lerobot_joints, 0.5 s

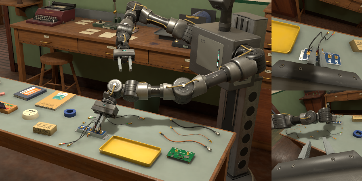R joints 116 47 -122 112 -8 12 96, 570 -115 193, 30 83 -47, 94 -34 0, 40. L joints 70 -5 -56 37 0 -75 75, 833 141 38, 65 45 -61, 57 -82 1, 8. Torso joints 598. Camera 1332 1505 849, -42 -82 -40, -89 45 2
{"right_j1.pos": 116.0, "right_j2.pos": 47.0, "right_j3.pos": -122.3, "right_j4.pos": 112.2, "right_j5.pos": -8.3, "right_j6.pos": 12.3, "right_j7.pos": 96.4, "right_grip.pos": 37, "left_j1.pos": 69.6, "left_j2.pos": -4.8, "left_j3.pos": -56.0, "left_j4.pos": 36.9, "left_j5.pos": 0.3, "left_j6.pos": -75.3, "left_j7.pos": 74.7, "left_grip.pos": 7, "t1.pos": 598.5}

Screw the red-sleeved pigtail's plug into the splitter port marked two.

{"right_j1.pos": 116.0, "right_j2.pos": 47.2, "right_j3.pos": -122.3, "right_j4.pos": 112.3, "right_j5.pos": -8.3, "right_j6.pos": 12.3, "right_j7.pos": 96.4, "right_grip.pos": 37, "left_j1.pos": 63.0, "left_j2.pos": 4.7, "left_j3.pos": -49.0, "left_j4.pos": 56.3, "left_j5.pos": -9.8, "left_j6.pos": -69.4, "left_j7.pos": 66.0, "left_grip.pos": 0, "t1.pos": 598.5}
